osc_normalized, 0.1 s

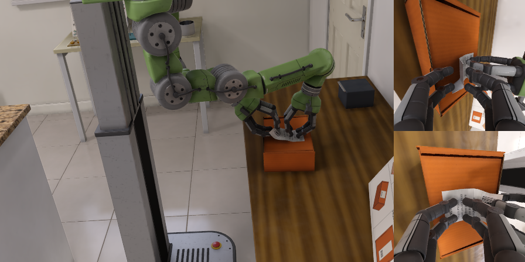R 466 -15 91, -30 3 -95, -95 8 30, 8, tips 18 -11 145, 18 14 146, -18 14 147, -18 -12 146. L 392 -9 110, 72 -9 -69, 68 -10 72, 22, tips 18 19 147, 18 -19 146, -18 -17 146, -18 19 146. Base. Camera 277 -1321 849, -9 87 -49, 99 5 -11

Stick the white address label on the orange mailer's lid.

[-0.006, 0.001, 0.001, 0.000, 0.000, 0.000, 0.51, 0.000, 0.000, 0.000, 0.000, 0.000, 0.000, 0.000, 0.000, 0.000, 0.000, -0.010, -0.001, -0.032, 0.020, 0.000, 0.002, 0.020, -0.032, 0.65, 0.000, 0.000, 0.000, 0.000, 0.000, 0.000, 0.000, 0.000, 0.006, 0.000, 0.000, 0.000, 0.000, 0.000, 0.000]
